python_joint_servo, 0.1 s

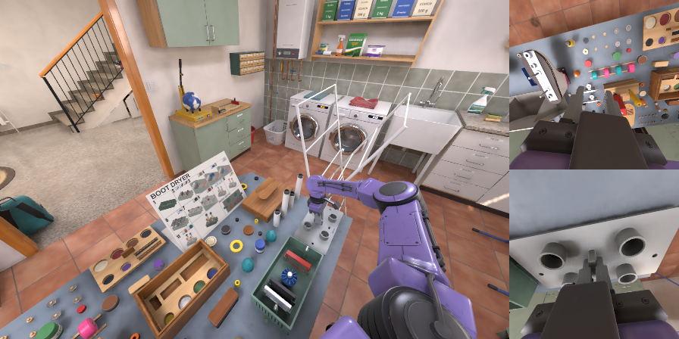R joints 94 67 49 66 -56 -83 -2, 436 -587 41, -24 -11 -97, 39 -92 1, 12. L joints 153 44 5 69 -11 -98 19, 515 530 368, 0 0 -100, 0 -100 0, 38. Torso joints 814. Base. Camera 126 -44 745, 69 -41 -59, -50 -86 0
right.servo_j([1.634, 1.166, 0.855, 1.157, -0.971, -1.444, -0.039])
right.gripper.move(0.012)
left.servo_j([2.675, 0.771, 0.083, 1.208, -0.199, -1.715, 0.327])
left.gripper.move(0.038)
torso.move(0.814)
base.move(0.000, 0.000, 0.000)

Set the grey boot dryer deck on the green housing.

right.servo_j([1.734, 1.245, 0.886, 1.258, -0.998, -1.575, 0.047])
right.gripper.move(0.000)
left.servo_j([2.680, 0.775, 0.080, 1.213, -0.203, -1.712, 0.326])
torso.move(0.815)
base.move(0.000, 0.000, 0.001)
